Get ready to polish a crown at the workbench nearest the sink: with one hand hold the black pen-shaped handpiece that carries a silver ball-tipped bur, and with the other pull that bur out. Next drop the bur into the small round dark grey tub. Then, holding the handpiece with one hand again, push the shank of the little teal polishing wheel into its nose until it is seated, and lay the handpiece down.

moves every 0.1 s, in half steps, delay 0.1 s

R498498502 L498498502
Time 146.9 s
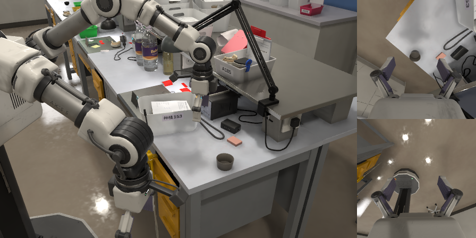C532 R478637362500600500469500405096e409550386 L517637480500600500532500595096e448550503

R498494502 L498492502
R498480502e507492497 L498480502e507492497
R498462502e507472497 L496462499e507474497
R496446501e505460497 L496446499e505460497
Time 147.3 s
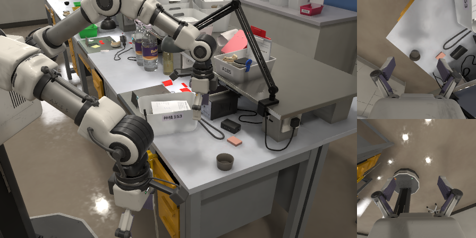C532 R478634362500600500469500405096e409549386 L517635480500600500532500595096e448549503

R496440501e502460498 L496440501e504460499
R496442499e504462499 L498444502e504462499
R498450500e507464497 L498450502e506464499
R498456502e507466497 L498456502e507466497
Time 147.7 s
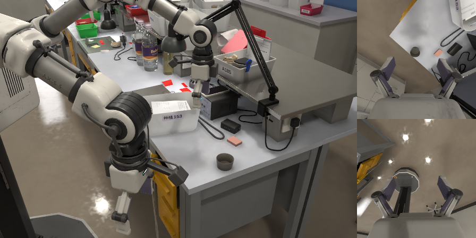C532 R478623362500600500469500405096e408539386 L517624480500600500532500595096e447539503

R498462502e509468498 L498462500e509468498
R498476502e509480498 L498476502e509480496
hold
hold
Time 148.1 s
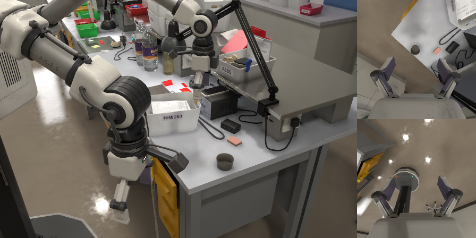C532 R478617363500600500469500405096e409531386 L517618480500600500532500595096e448531503

L498500500
hold
hold
L491504523506510501460
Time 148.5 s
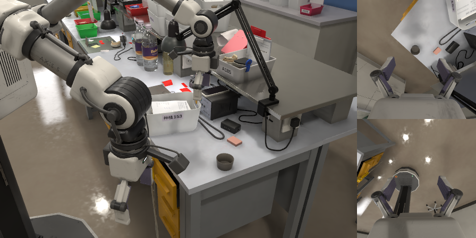C532 R478618362500600500469500405096e409531386 L517618480500600500532500595096e448531503

L486512546512524503460
L483522578520538504460
L480528598525550508465
L478532610530556511500
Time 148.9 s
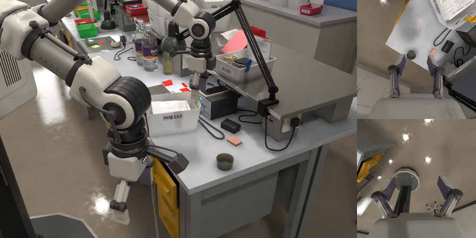C532 R478618362500600500469500405096e409530386 L515621491499600509548493587047e448530506

L477534616532560511500
L478534616532560511500
L478532616532562511500
L481532615532564513500
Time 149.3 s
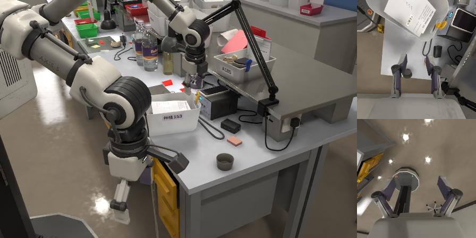C532 R478618363500600500469500405096e409531386 L511628513499596529579483559045e450529514

L483530615531566515500
L485532615533566516500
L487532616533568518500
L487532616533570518500
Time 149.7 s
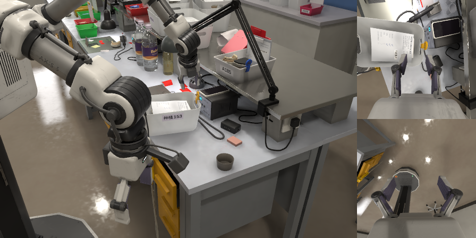C532 R478617363500600500469500405096e409531386 L509635535507588547598484515045e451530524

L489530616531570519500
L488534612533570519500
L488540610533570519500
L487546606527564518500
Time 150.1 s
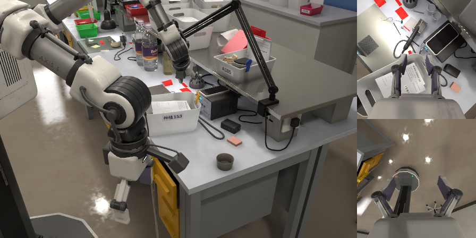C532 R478617363500600500469500405096e409531385 L507642557521579557594499467045e453533540

L490546600517554514500
L490538582506538510500
L491526559499526506500
L493512531
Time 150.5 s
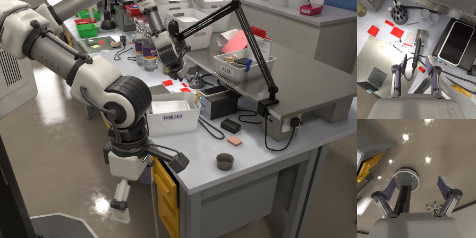C532 R478617363500600500469500405096e409531385 L506651575533577555578511438045e451541563

hold
hold
hold
hold
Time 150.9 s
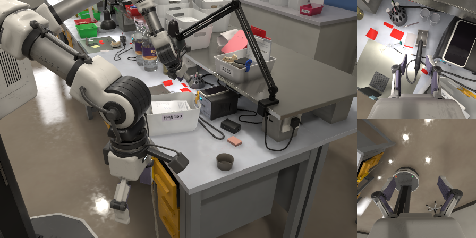C532 R478618363500600500469500405096e409531385 L506652578534577553576511436045e449543569

R496498501
hold
hold
hold
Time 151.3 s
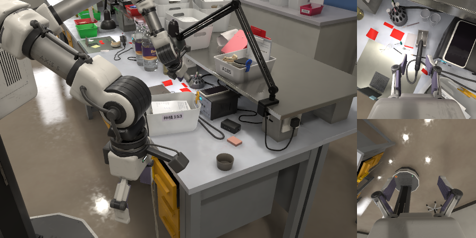C532 R478617363500600500469500405096e409531385 L506652578534577554576511436045e448543569

L496494499
L494492499
hold
L496496499
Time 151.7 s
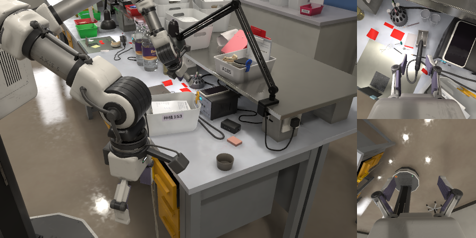C532 R478618363500600500469500405096e409531385 L505651578534577554576511436045e448543570

hold
hold
L499516504493508505500
L502534509488516508500
L503552513482518508500
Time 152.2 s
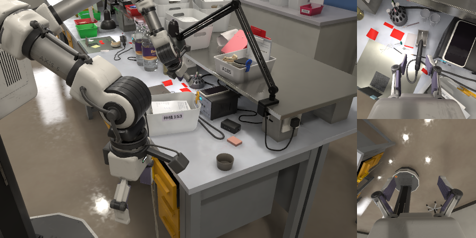C532 R478618363500600500469500405096e409531385 L506652578534578552575511434045e448544571

L503560513479518504500
L500562508478516497500
L499562506478512489500
L496562501480508479500
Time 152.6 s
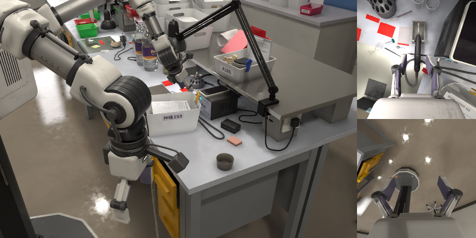C532 R478617363500600500469500405096e409531385 L507664581537585537566504425045e447551578

L494558499481504473500
L495546497485500476500
L498532498489500483500
L504520501
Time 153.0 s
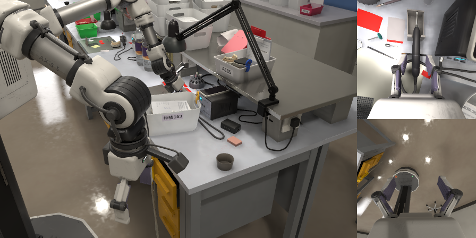C532 R478617363500600500469500405096e409531385 L507676581550583525563486424045e447560583

L506514501499500496500
L504508501
hold
hold
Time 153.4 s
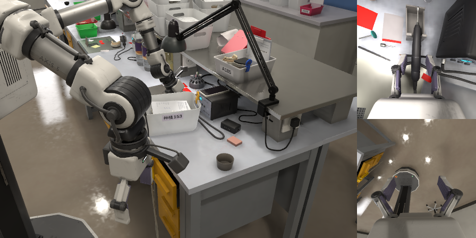C532 R478618363500600500469500405096e409531385 L508679581553581524562481424045e449563581

L496496499500500500460
L498496500500500500460
L498496500500500500460
L498498498500500500477
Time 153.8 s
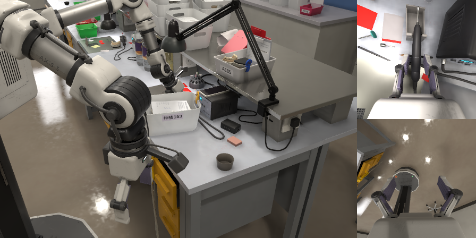C532 R478617363500600500469500405096e409531385 L508680581553581524563481424023e449563581

hold
hold
hold
L498484500
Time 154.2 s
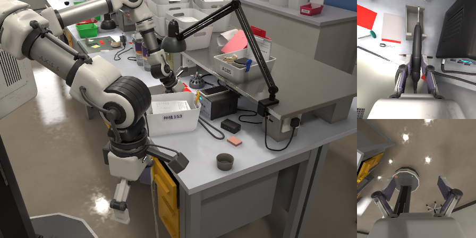C532 R478618363500600500469500405096e409531385 L508680581553581524562481424021e449563581

L498472502
L498464502504494501500
L495464503507488506500
L491462502513476513500
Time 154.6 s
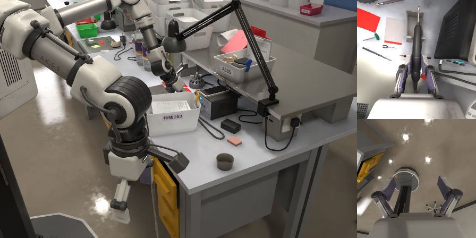C532 R478617363500600500469500405096e409531385 L508675582552582526564483425021e447561583

L489462504520466519500
L489456504529458519500
L489452502535456516500
L488446497539462509500
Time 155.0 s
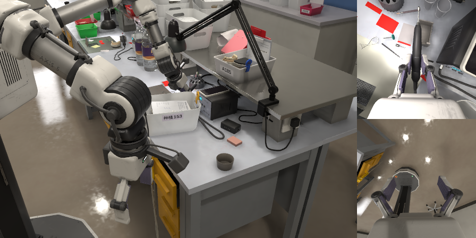C532 R478618363500600500469500405096e409531385 L507668583535581547581500441021e451555573

L488444491543468499500
L488442487548480486500
L492442482550490478500
L496442479549502472500
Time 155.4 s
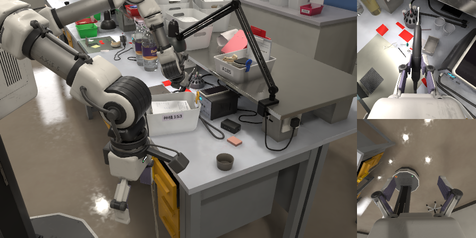C532 R478618363500600500469500405096e409531385 L505658582526562574590512459021e458552555

L499444475550508470500
L502446474550514470500
L506444471550518470500
L509442469547522473500
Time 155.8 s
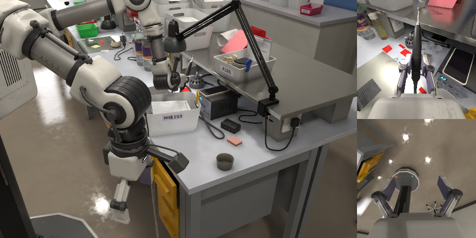C532 R478618363500600500469500405096e409531385 L505647577540529587589507456021e462555542

L511442470544522477500
L510450472537520482500
L507462477527516488500
L503476486516510493500
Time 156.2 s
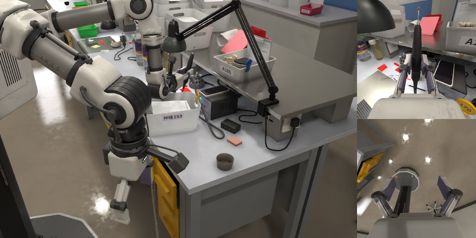C532 R478618363500600500469500405096e409531386 L508637571555499584583508446021e464560535

hold
hold
hold
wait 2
L505482489509506496500
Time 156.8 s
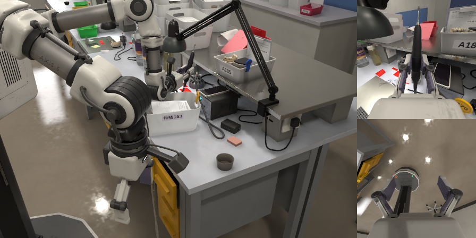C532 R478618363500600500469500405096e409531385 L508636570557494582582509443021e464561534

L509468477516512493500
L513454468518514492500
L514448462516514491500
L514446456510510490500
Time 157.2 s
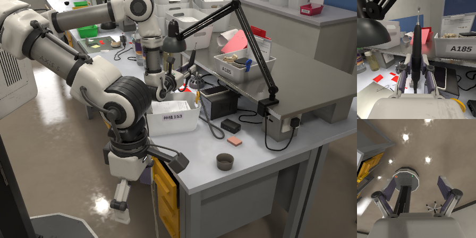C532 R478618363500600500469500405096e409531386 L510631567562486578579511439021e464561533

L509446451503504486500
L504442446494492482500
L497440440486482479500
L492438435479472473500
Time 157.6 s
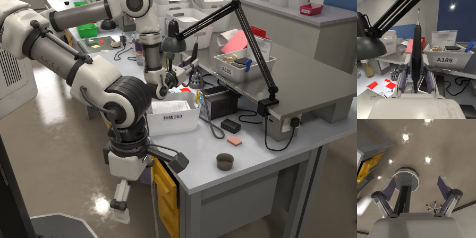C532 R478618363500600500469500405096e409531386 L512621558562479576578506438021e463555525

L484440435473464472500
L481446436470460471500
L478454440470460471500
L475462445470458471500
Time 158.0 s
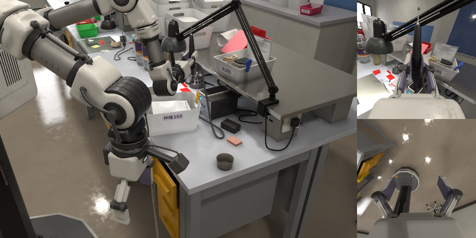C532 R478618362500600500469500405096e409531386 L510610545540484590589482457021e457547507

L475466447469456473500
L472472449469456475500
L472476449468456477500
L468480448468454477500
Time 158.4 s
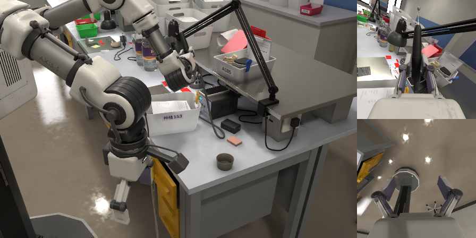C532 R478618362500600500469500405096e409530386 L506604534511499599591460489021e452542497

R497498505502500500460 L468486450470454479500
R499502522510502502460 L466494451469454481500
R502506546519504506460 L464500451467454482500
R506512573532504511460 L460510448464454486500
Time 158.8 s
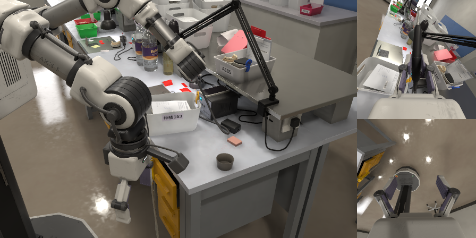C532 R478618364499600502468502405083e409531386 L500601524483520596583450525021e451541494

R508516596544506514482 L458518448463454490500
R510516611552506516500 L459530446461454493500
R510516615554508516500 L457538445460454495500
R511516617556506516500 L459548444459456499500
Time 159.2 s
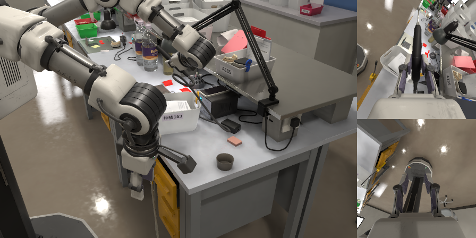C532 R480621381491596528464523410040e414538387 L492605514458544579566455560021e451541495

R509516617558506517500 L461554444458456503500
R511514617560506517500 L467556444458456505500
R510514615560508517500 L474556443459454507500
R510514615560508517500 L482556443461452508500
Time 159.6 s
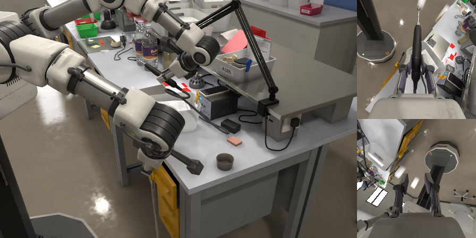C532 R483624403483578560456549425040e420552389 L485615502438561550545475586021e453543498

R508512614560506517500 L490554443465452511500
R505512616560506517500 L500546445469450512500
R503510615562506518500 L506540446472448514500
R501508615562506518500 L514534446476446515500
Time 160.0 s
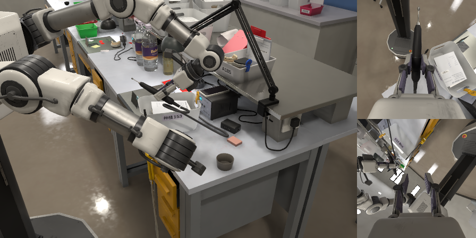C532 R486627425479547585447568449040e425570394 L484626491424563514517499599021e458552503

R500508613562508516500 L520526447480446516500
R496508610560508515500 L526518448484446515500
R493506605558508517500 L529512451486446515500
R488502583548506513500 L525506460491454514500
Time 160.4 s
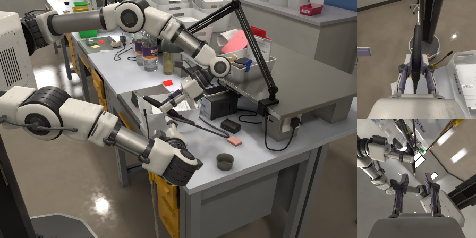C532 R488629448479508598437575481040e426592402 L488631480419554478481512598021e463564508

R485500558537506510500e474604535 L521502472494466511500
R485496530521504505500e481562520 L510500484497480505500
hold
hold
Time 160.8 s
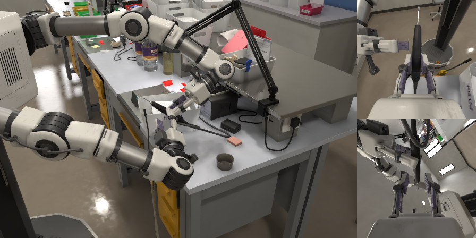C532 R488630461482483597432573501040e423611409 L493632474423547457458514590021e464571511

hold
hold
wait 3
L492498500
hold
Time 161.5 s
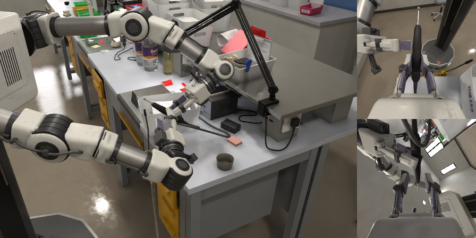C532 R488630461483481597432573502040e422611409 L493633474423547456457514589021e464571512

hold
hold
R488494516
R487494532e507474516
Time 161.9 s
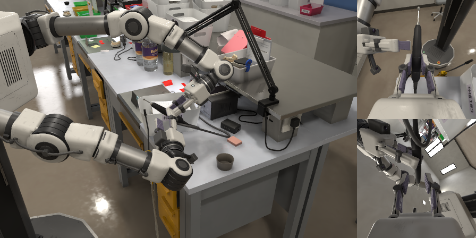C532 R488630461483481597432573502040e422612409 L492633474423547456457514589021e464570512

R483492541500500498500
R482492537
R483490531
R485492521
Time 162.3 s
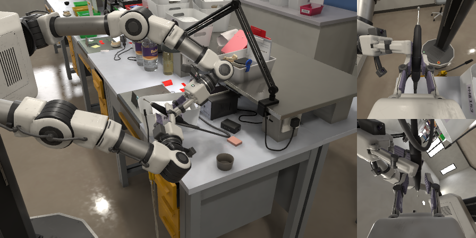C532 R486629469483481597432574502040e425604413 L492633474423547456457514589021e464570512

R487492512
hold
hold
R492498498500500500460
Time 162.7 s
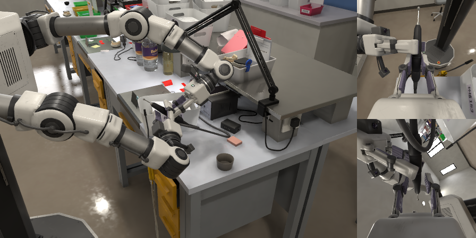C532 R486628471483481597432574502040e426600415 L492633474423547456457514589021e464570512

hold
hold
hold
hold
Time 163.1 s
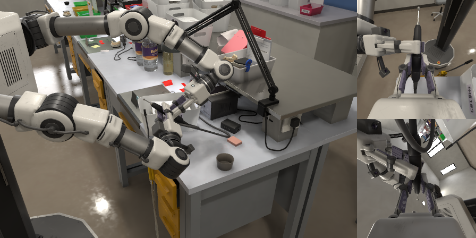C532 R486629471483481597432573502020e425600415 L492633474423547456457514589021e464570512

hold
hold
L494498499500500500518
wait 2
R492494498500500498500
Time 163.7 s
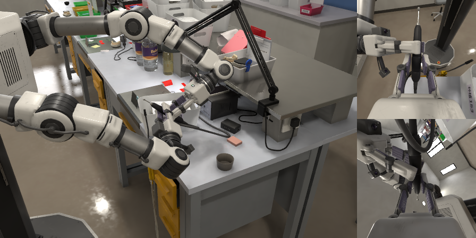C532 R486629471483481597432573502020e425600415 L492633474423547456457514589037e464570512

L498496500
L508488508
L521478515
L524466520502494492500
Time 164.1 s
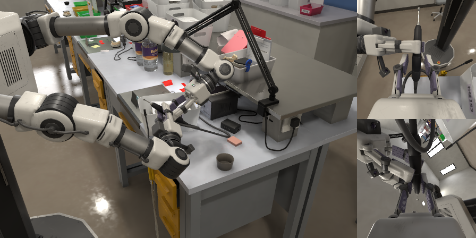C532 R486629471483481597432574502020e425600415 L493632474423547456457514589040e465571512

L517456516506490483500
L495446505508484471500
L473442494513480462500
L451442483515476452500
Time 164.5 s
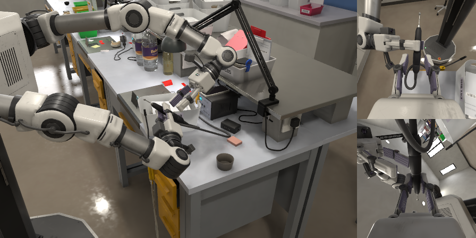C532 R486629471483481597432574502020e425600415 L498625477431555453453516587040e463561515

L439446478518474447500
L429450480519472443500
L426452484518472445485
R494496499 L423456485518474445500
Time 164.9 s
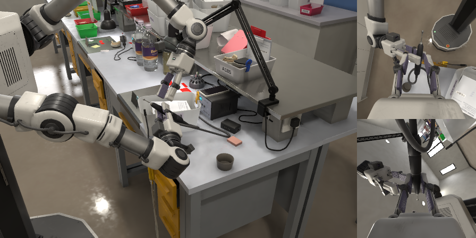C532 R486629471482481597433574502020e425600414 L487615474463578450445525580040e446524519

L427460486520474447500
L441470491518478457500
L459480493513482470500
L478492497507490485500
